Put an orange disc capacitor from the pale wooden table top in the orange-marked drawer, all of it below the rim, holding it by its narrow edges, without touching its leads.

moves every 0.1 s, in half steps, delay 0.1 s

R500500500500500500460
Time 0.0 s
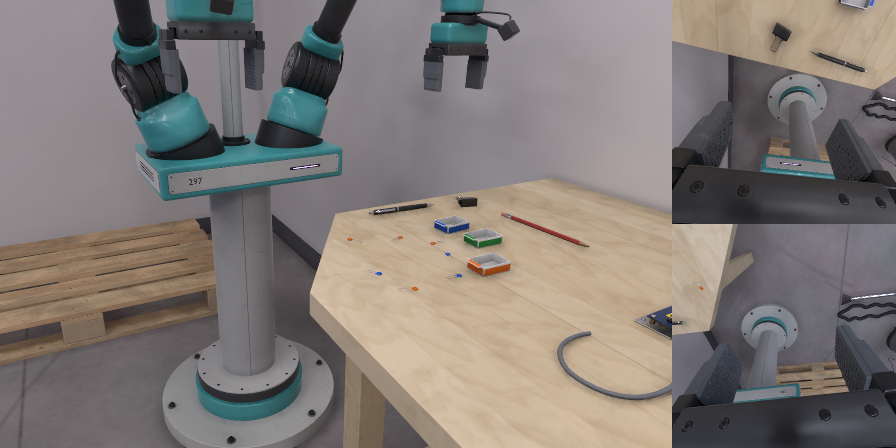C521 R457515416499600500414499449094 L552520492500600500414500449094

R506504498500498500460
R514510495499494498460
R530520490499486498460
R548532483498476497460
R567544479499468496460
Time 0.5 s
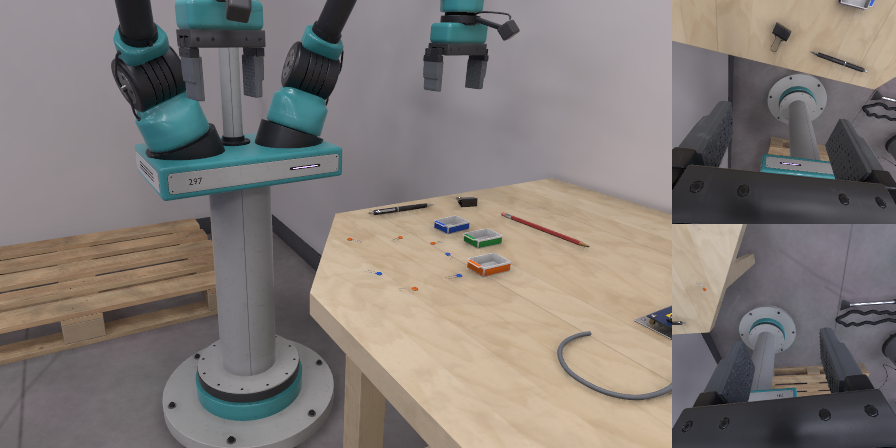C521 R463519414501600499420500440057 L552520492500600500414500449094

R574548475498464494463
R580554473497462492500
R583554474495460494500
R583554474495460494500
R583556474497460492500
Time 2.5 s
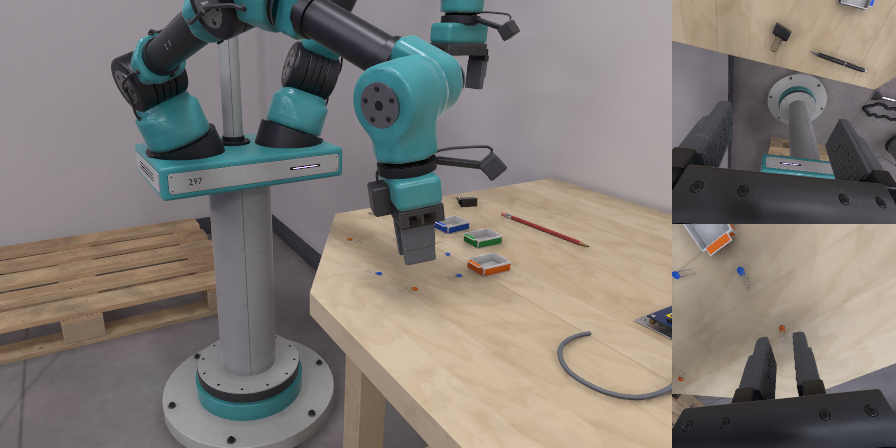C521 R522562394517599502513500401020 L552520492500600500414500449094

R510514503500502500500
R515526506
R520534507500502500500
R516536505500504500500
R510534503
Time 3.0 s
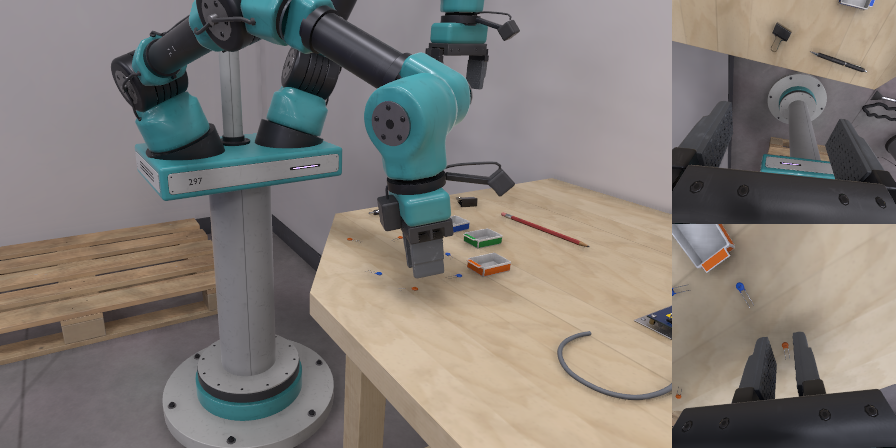C521 R526568395517599502511500401020 L552520492500600500414500449094

R503524500
R501514502
R500506500
hold
hold
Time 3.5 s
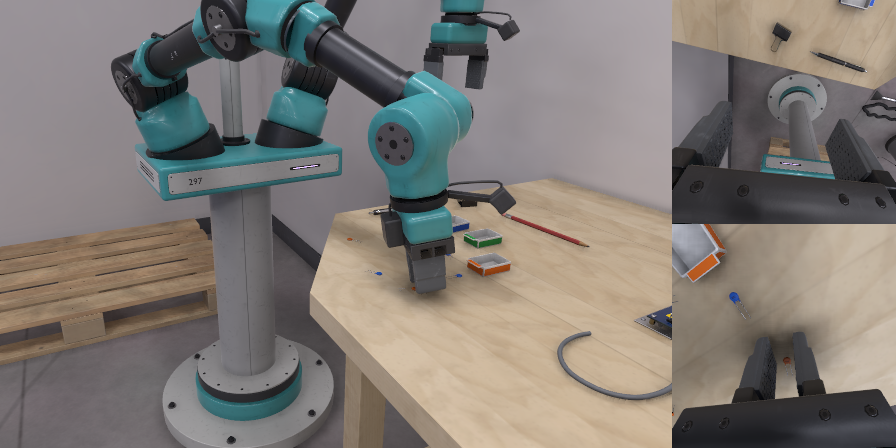C521 R526573395517599502510500401020 L552520492500600500414500449094

R500500500
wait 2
R500502500
R501504502
R503506500
R502504499
R500504500
R500500500
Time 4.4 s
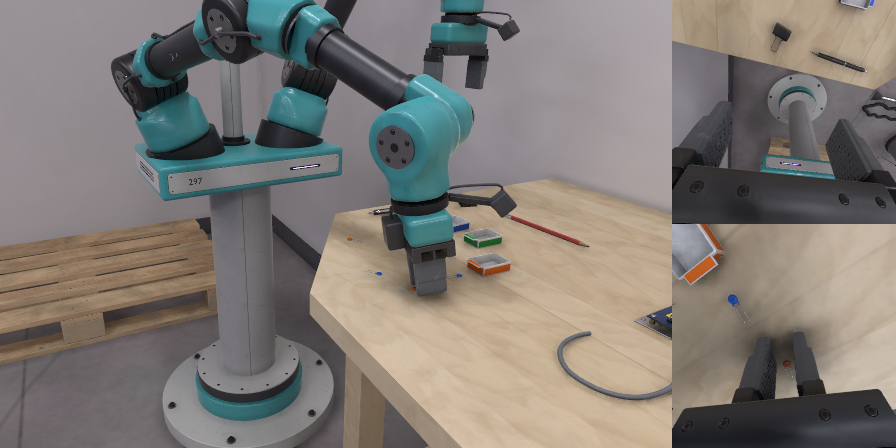C521 R527574395517599502510500401021 L552520492500600500414500449094

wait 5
R498500501
R497500500500500500490
hold
hold
R500502500
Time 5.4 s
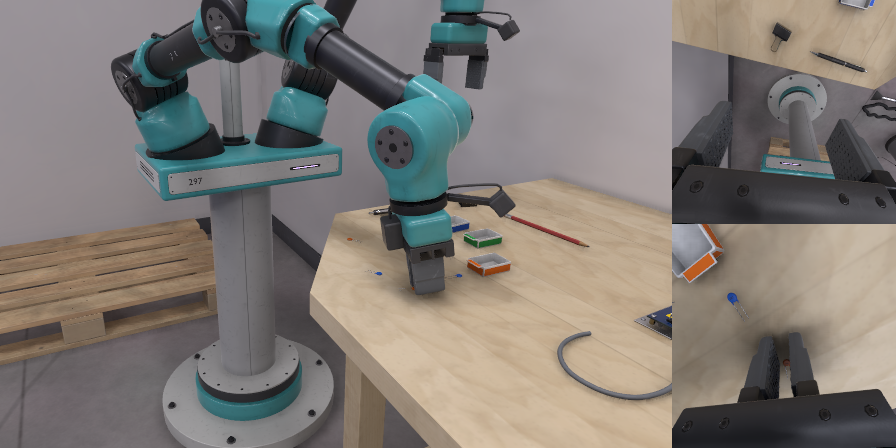C521 R526574396517599502510500401010 L552520492500600500414500449094

R500502500500500500497
hold
hold
hold
R500496500500500500497
R500488500
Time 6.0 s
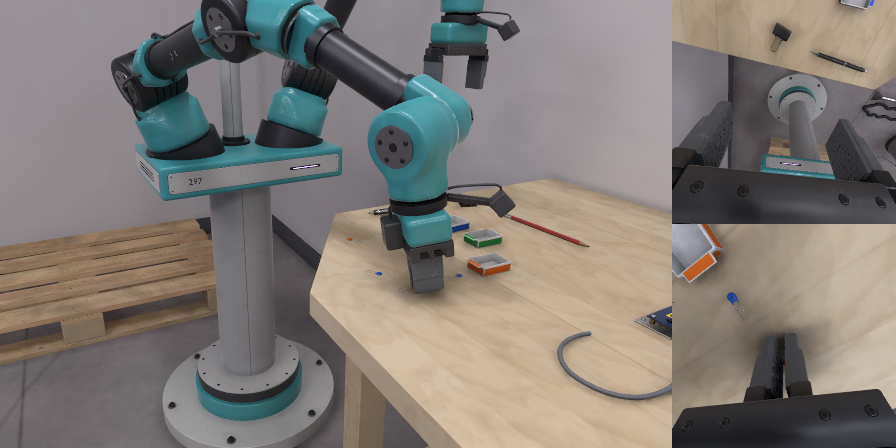C521 R526574396517599502510500401007 L552520492500600500414500449094

R500476500
R500470500
R500472500
R500480500
hold
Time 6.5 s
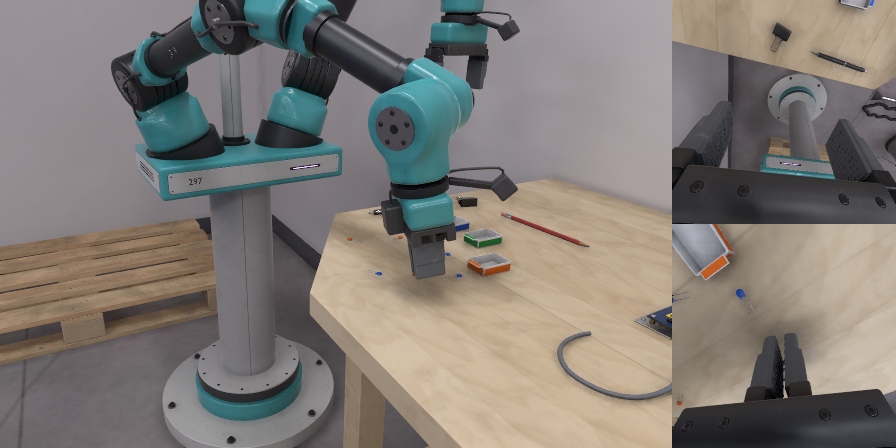C521 R526568396517599502510500401006 L552520492500600500414500449094

R500496500
hold
hold
R508496504498504497500
R518490507495510494500
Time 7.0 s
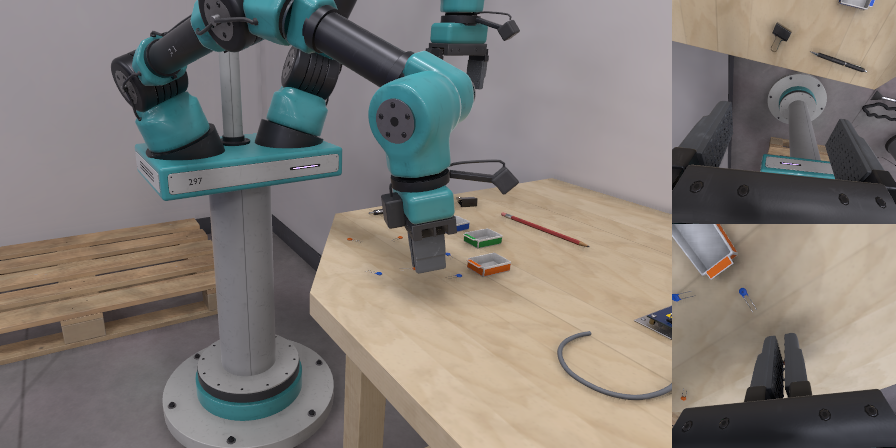C521 R526567396517599502510500401006 L552520492500600500414500449094

R534484514489518489500
R548484523483526485500
R563484530478532481500
R566492530476536478500
R560496529479532479500
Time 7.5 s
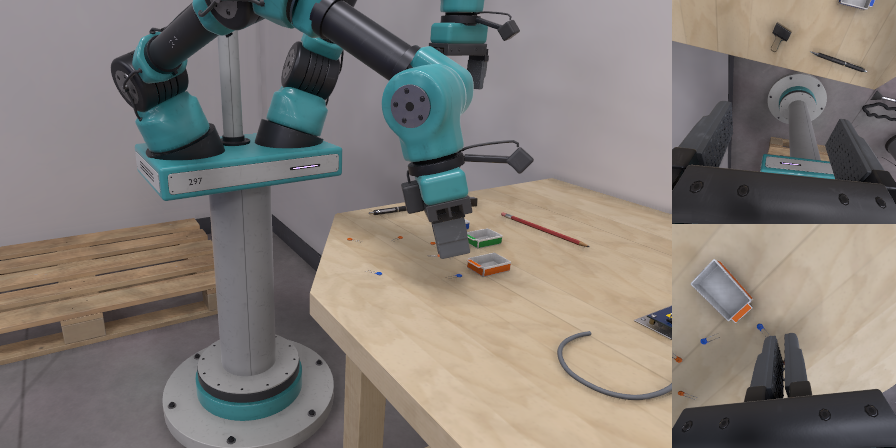C521 R539563401528594482487485402006 L552520492500600500414500449094

R551502527482526483500
R543506520485522487500
R539510518485520487500
R535514516487518487500
R524512512493514490500
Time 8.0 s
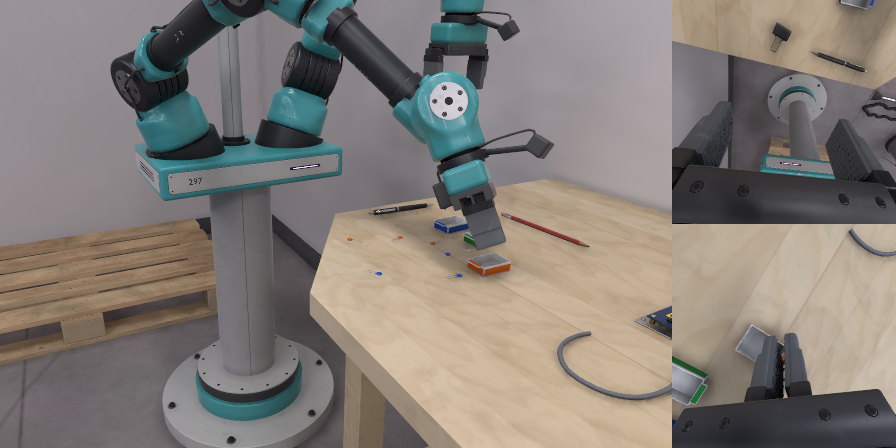C521 R552564407534585460462474411006 L552520492500600500414500449094

R512510506495508494500
R504504502
hold
R502500499
hold
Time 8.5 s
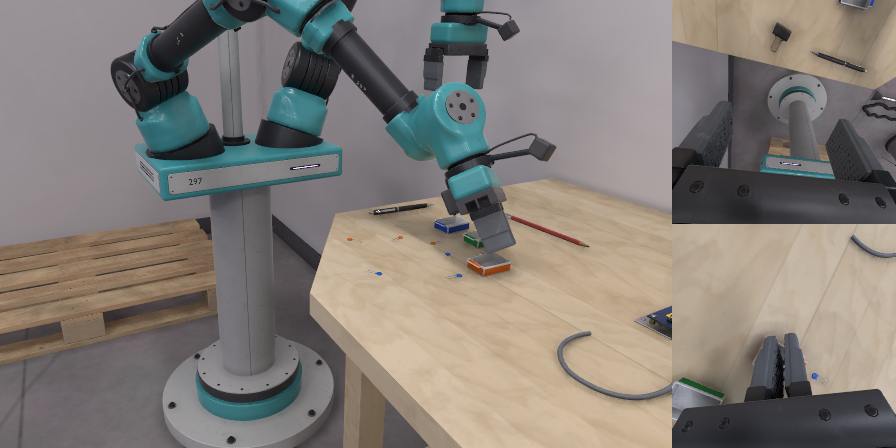C521 R554566409536582456456473414006 L552520492500600500414500449094

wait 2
R500500500
R500506500
R501510502
R500512500
R500510500
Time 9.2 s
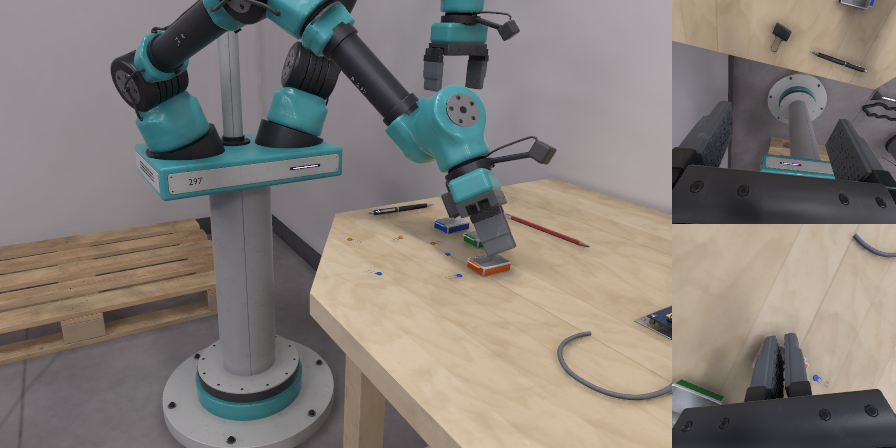C521 R555567409536582456456473414006 L552520492500600500414500449094

R500512500
R500510500
R500508500
R500506500
hold
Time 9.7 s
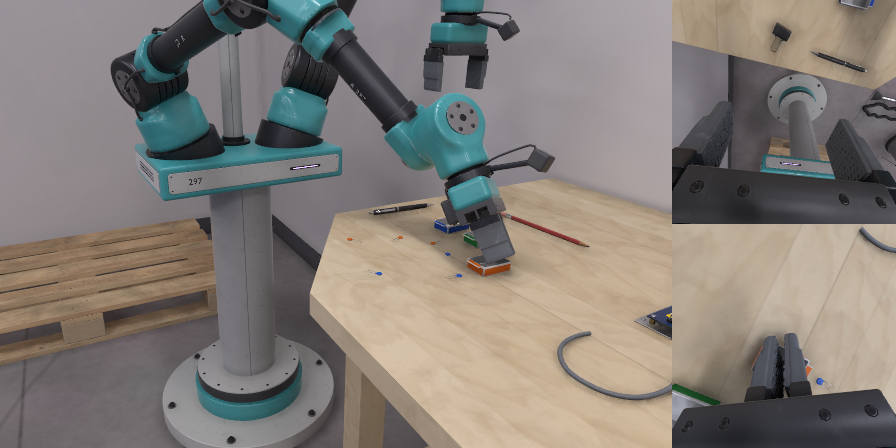C521 R555570409536582456456473414006 L552520492500600500414500449094

hold
R500500500500500500505
hold
hold
R500496500
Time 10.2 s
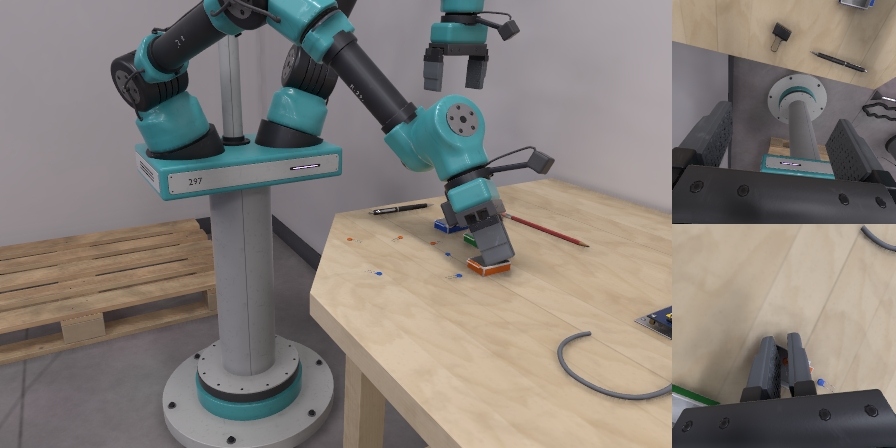C521 R554570409536582456456473414011 L552520492500600500414500449094

R500488500
R500484500
R500482500
R498472501501500502500
R497458502504500502540
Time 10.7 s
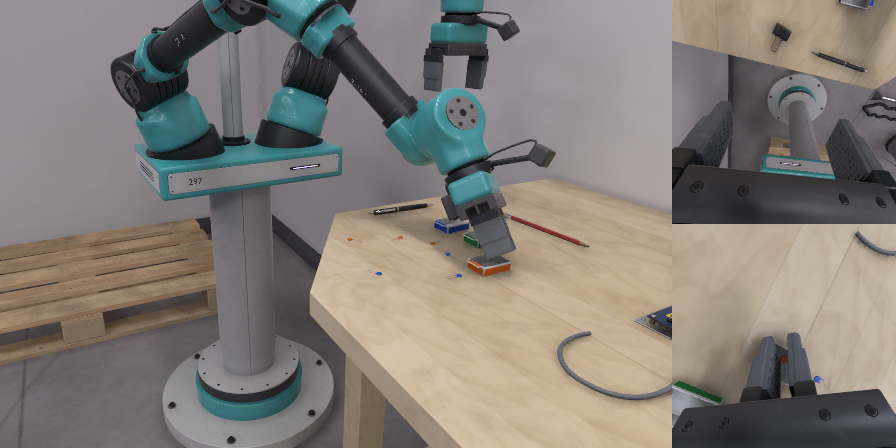C521 R554567409536582456456473414011 L552520492500600500414500449094

R492458503509498505540
R486468505516496511540
R486476508519494511540
R485478509521492511540
R479478511527492515540
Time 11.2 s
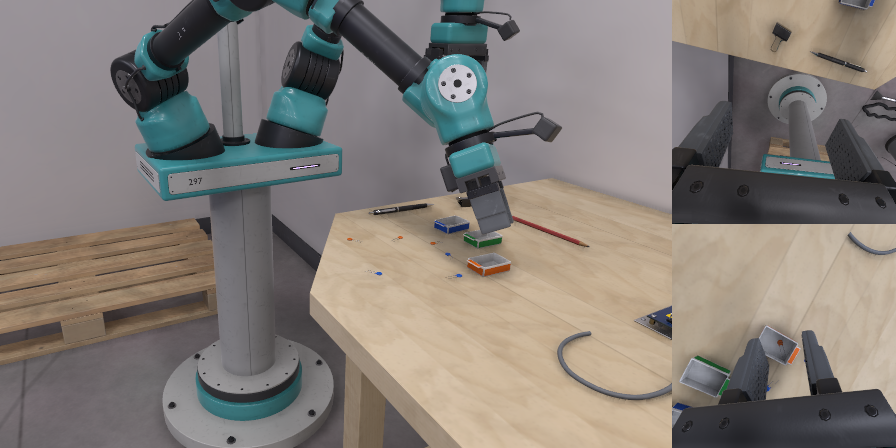C521 R551557410531589468461481410045 L552520492500600500414500449094

R475478514529492515540
R478480514527492515535
R482484509521494511500
R486490505515496509500
R491494505509498505500
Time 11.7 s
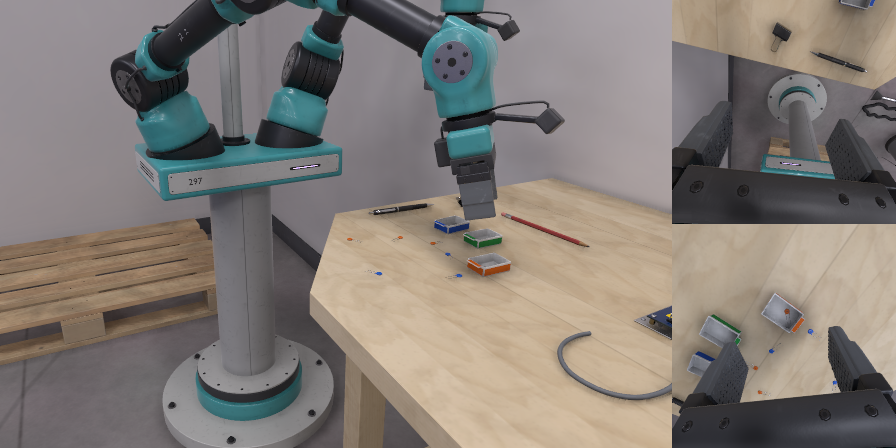C521 R546552413522597489468497405086 L552520492500600500414500449094

hold
hold
R499502498
hold
hold
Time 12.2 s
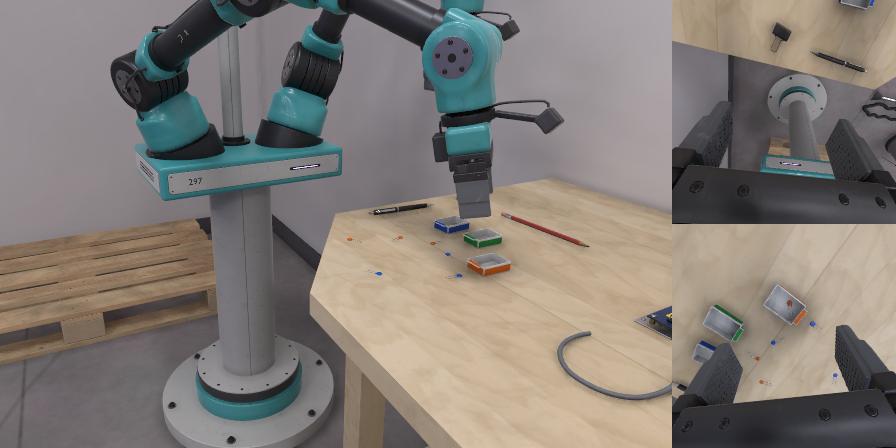C521 R545551413520598494469500405094 L552520492500600500414500449094

hold
hold
hold
hold
hold
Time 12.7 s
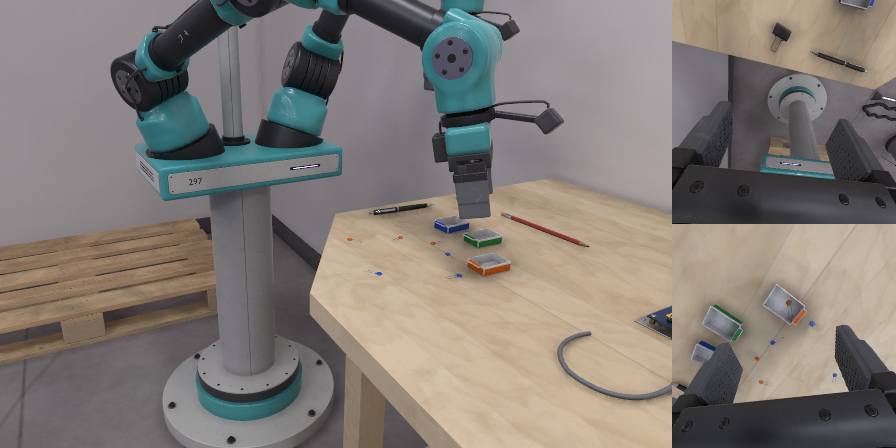C521 R545551413520598493469500405094 L552520492500600500414500449094

hold
hold
hold
hold
hold
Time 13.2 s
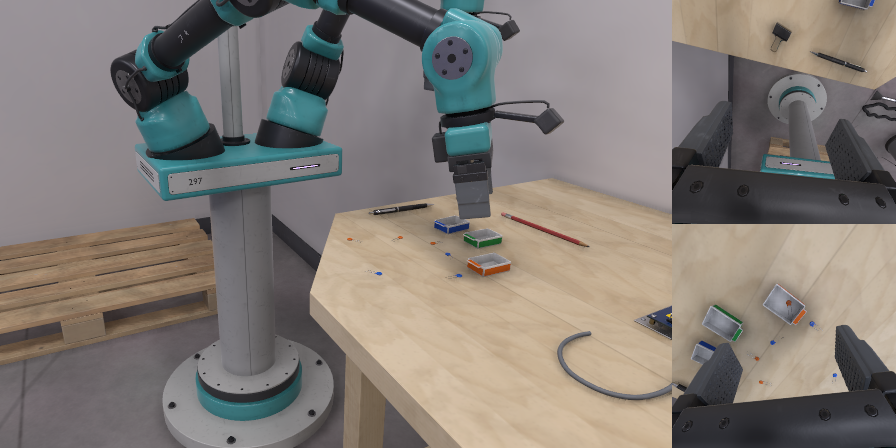C521 R545551413520598493469500405094 L552520492500600500414500449094

done
